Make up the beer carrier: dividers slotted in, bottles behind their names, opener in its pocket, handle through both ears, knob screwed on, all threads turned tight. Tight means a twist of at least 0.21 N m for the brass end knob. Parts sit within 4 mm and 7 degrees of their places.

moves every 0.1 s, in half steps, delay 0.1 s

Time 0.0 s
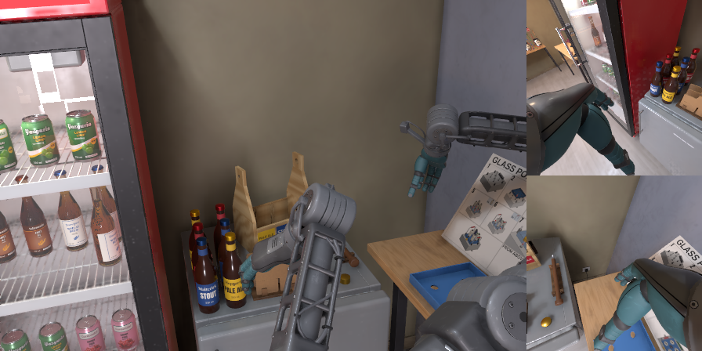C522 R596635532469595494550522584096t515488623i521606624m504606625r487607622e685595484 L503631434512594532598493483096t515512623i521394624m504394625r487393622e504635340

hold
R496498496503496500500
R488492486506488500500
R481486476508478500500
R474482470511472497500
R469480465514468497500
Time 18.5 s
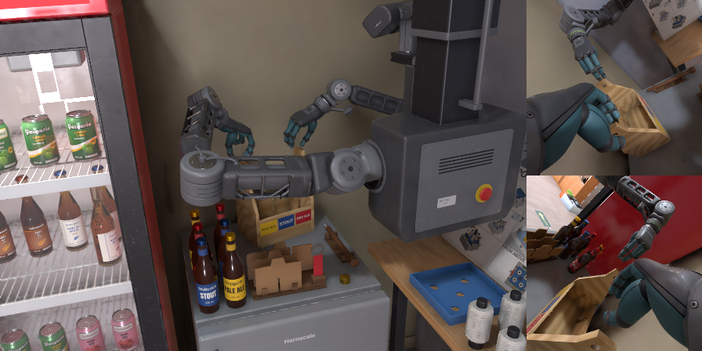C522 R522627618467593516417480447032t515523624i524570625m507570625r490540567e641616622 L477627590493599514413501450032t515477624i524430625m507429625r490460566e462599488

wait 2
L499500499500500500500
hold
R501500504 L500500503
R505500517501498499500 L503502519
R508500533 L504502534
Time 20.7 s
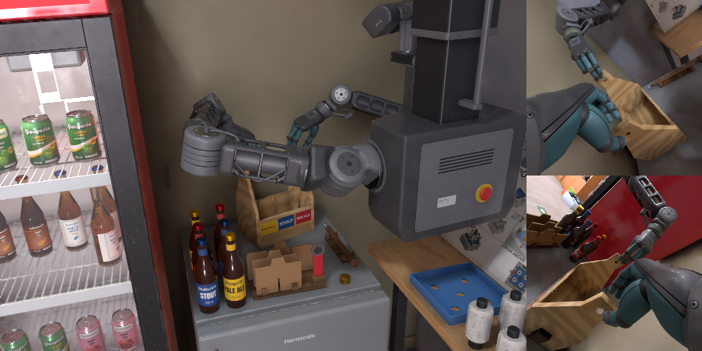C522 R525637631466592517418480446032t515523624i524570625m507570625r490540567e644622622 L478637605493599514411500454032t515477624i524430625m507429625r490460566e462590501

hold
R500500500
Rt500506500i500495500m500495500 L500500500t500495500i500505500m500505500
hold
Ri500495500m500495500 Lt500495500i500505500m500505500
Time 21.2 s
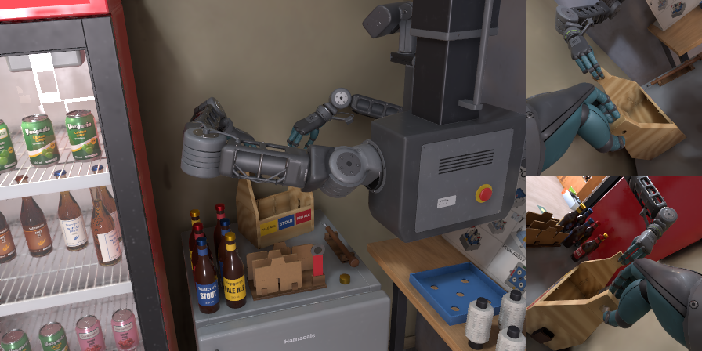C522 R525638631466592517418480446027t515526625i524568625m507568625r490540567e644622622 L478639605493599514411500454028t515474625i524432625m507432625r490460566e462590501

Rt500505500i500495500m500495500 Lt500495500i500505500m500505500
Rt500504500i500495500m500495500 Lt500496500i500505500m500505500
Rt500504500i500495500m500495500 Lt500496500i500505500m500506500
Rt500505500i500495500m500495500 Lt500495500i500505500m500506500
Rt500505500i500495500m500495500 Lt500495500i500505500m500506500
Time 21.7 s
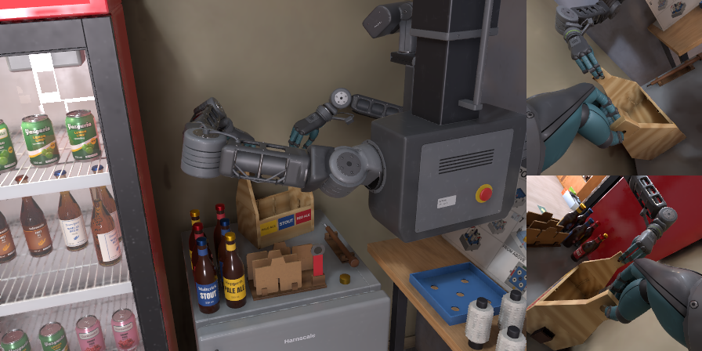C522 R525638631466592517418480446013t515533625i524560625m507560625r490540567e644622622 L478639605493599514411500454013t515468625i524440626m507440626r490460566e462590501

Rt500500499i500495500m500495500 Lt500495500i500506500m500506500
Rt500506498i499497499m500497499r500500499 Lt500495498i499503499m499503498
Rt501517494i498493497m499493496r500500497 Lt501484494i498507497m499508495r500500497
Rt503528489i498489495m499489493 Lt503474489i497512495m499512493
Rt504529488i498487495m499488493r500500497 Lt503472488i498514494m499514493r500500497
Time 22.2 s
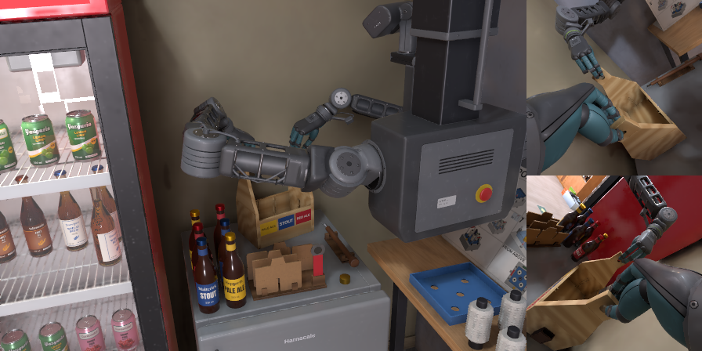C522 R525638631466592517418480446008t515535624i523557625m506557625r490540565e644622622 L478639605493599514411500454007t515465624i523443626m507443625r490460565e462590501

Rm499487493r500500497 Lt503472488i498514494r500500497
Ri497487494r500500497 Lr500500497
Rt503527488r500500497 Lr500500497
Rr500501497 Lr500500497
hold
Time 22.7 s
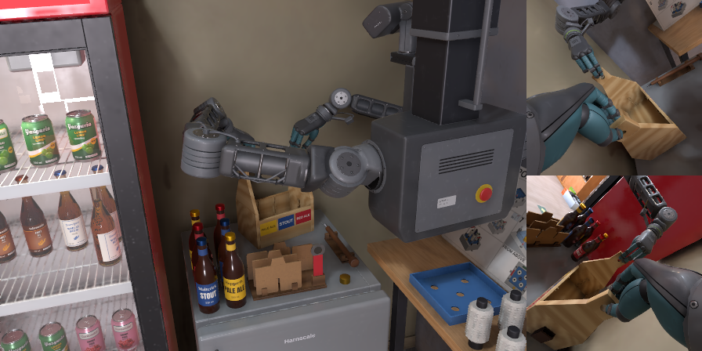C522 R525638631466593517418480446007t515536624i523557625m507557625r490540560e644622622 L478639605493599514411500454006t515465624i524443625m507443625r490460560e462590501

Rr500501497 Lr500499497
hold
hold
R500486500r500501499 L501488499r500499499
R502476496500498500500 L505476493500498500500
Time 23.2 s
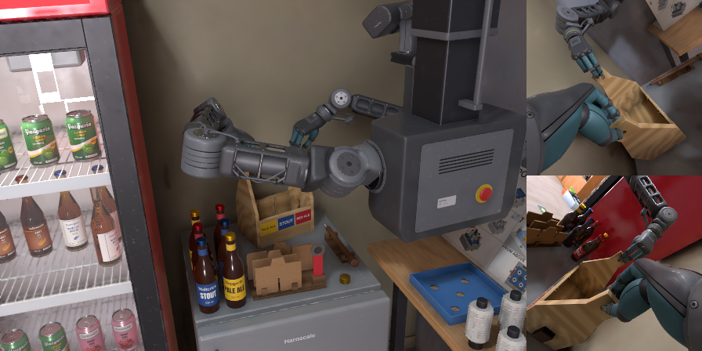C522 R525638631466592518418480446007t515536624i523557625m507557625r490542557e644622622 L478639605493599514411500454006t515465624i524443625m507444625r490459557e462590501

R505476482500496500500 L511476474500496500500
R512486465500492500500 L518486451500492500500
R517492453500488500500 L528494435500490500500
R518496454500488500500 L529500434500488500500
R513504467500492500500 L521506452
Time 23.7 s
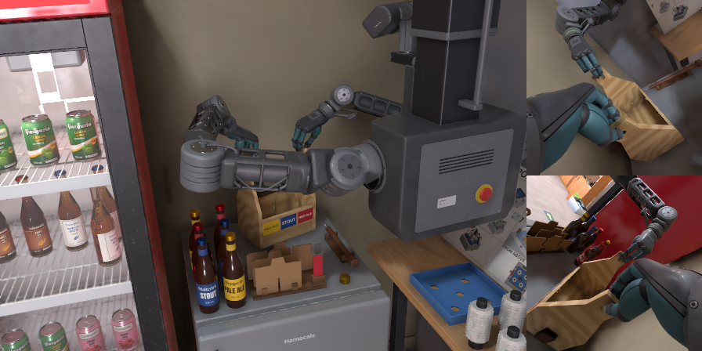C522 R528635623466593515422481441007t515536624i523557625m507557625r490542556e646622622 L483635594492599514414500448006t515465624i524443625m507444625r490458556e461601488

R507512481500494500500 L511512474499496499500
R502516493 L503516489
R499516499 L499518496
L500512500499500501500
R500504500
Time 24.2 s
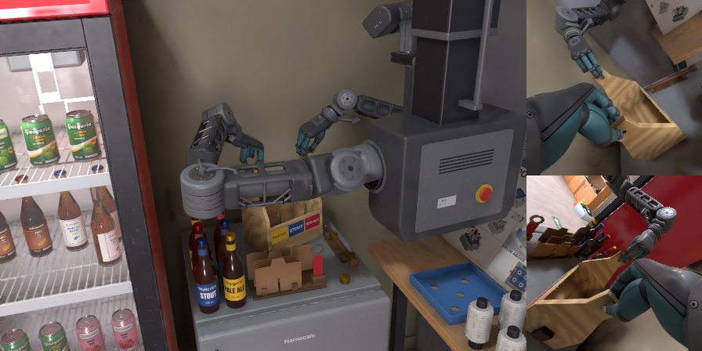C522 R529638619465593514424481438007t515536624i523557625m507557625r490542556e647624622 L485639589492599514416501445006t515465624i524443625m507443625r490458556e462607485

L500502500
R500500500
R500502500t502520492i498490496m499490495 Lt503478492i497510496m498510495r500499500
Rt501507498i499496499m499496498 Lt501493498i499504499m499504499r500499500
Rt500499500i500501500m500501500 Lt500501500i500499500m500499500r500501500
Rt500497500i500503500m500503500 Lt500503500i501497500m501497500r500501500
Rt500495500i500505500m500505500 Lt500505500i500495500m501495500
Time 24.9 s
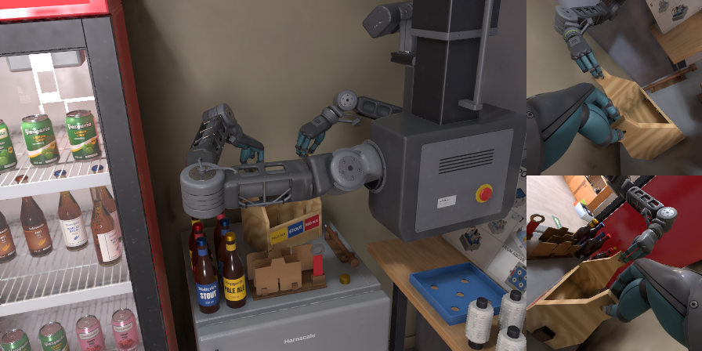C522 R529638619465593514424481438010t515534624i523559625m507559625r490542556e648625622 L485639589491599513416500445009t515466625i524442626m507442626r490458556e462606485

Rt500489500i500512500m500512500r500499504 Lt500511499i501488499m500487499r500501504
Rt500491500i500509500m500509500r500498506 Lt500509500i500490500m500490500r500501505
Rt500495500i500505500r500498507 L500500500t500505500i499494500m499494500r500501505
Rr500499505 Lr500501506
Rr500500504
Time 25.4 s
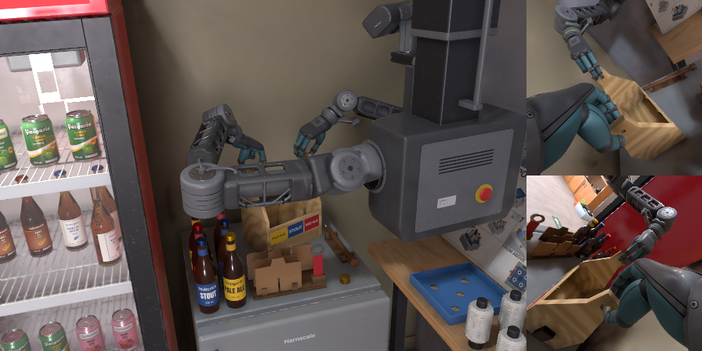C522 R529639619465593514424481438031t515524624i523569625m507570625r490540563e648625622 L485639588491599513416500445031t515476624i524430625m506430625r490460563e462606485

hold
hold
R500478500e500484503 L500480500r500500501
R500454500e494468505 L501458499
R499434501 L508442490
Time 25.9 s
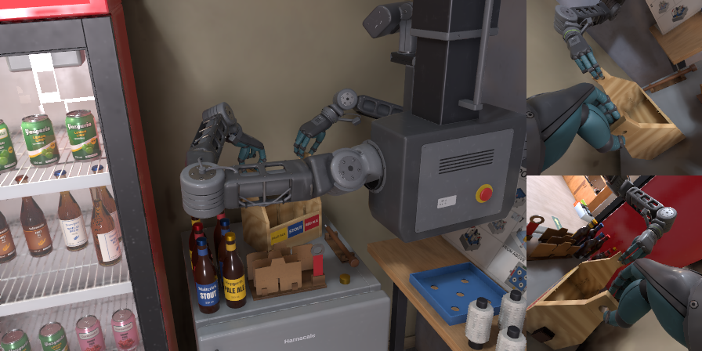C522 R529634619465593514424481438030t515524624i523569625m507570625r490540566e647622623 L485635588491599513416500445031t515476624i524430625m506430625r490460566e462605485

R499426501 L518440473
R500412500 L537444445
R500402500 L549452423
R500396500 L556458415
R500394500e479436497 L554460419e511548477
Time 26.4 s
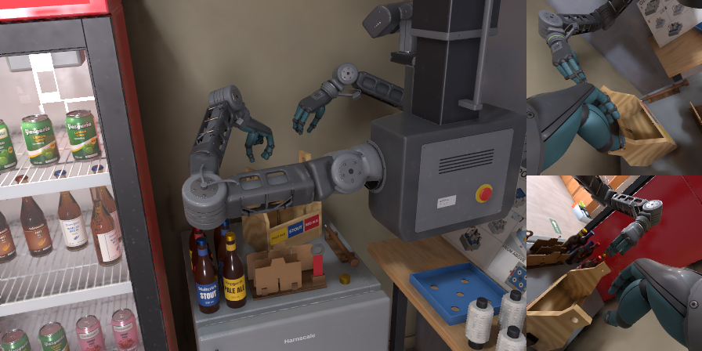C522 R529611619465593514424481438030t515524624i523569625m507570625r490540566e642610623 L495622574491599514416500445031t515476624i524430625m506430625r490460566e463615480

R500398500e481436493 L543468434499500499500e510532481
R500404500e481444490 L531478454
R499426499e481456490 L517488474
R499446501e485466492
R500474500e496482496
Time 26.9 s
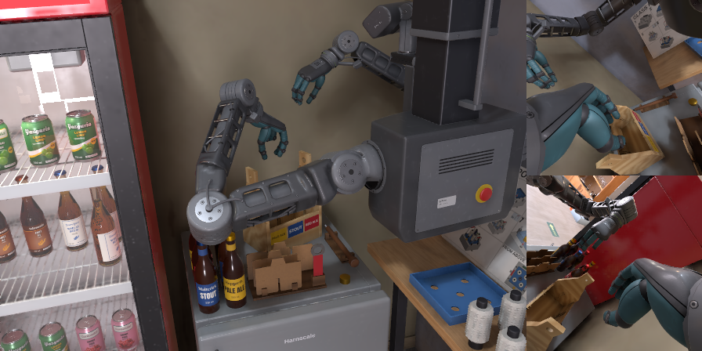C522 R529589619465593514424481438030t515524624i523569625m507570625r490540566e637596621 L501616563491599513417500445031t515476624i524430625m506430625r490460566e465620477

R500492500
hold
hold
R500500500
R501494501e501496501 L500496500e500496500
R501486501e501488501 L500486500e500486500
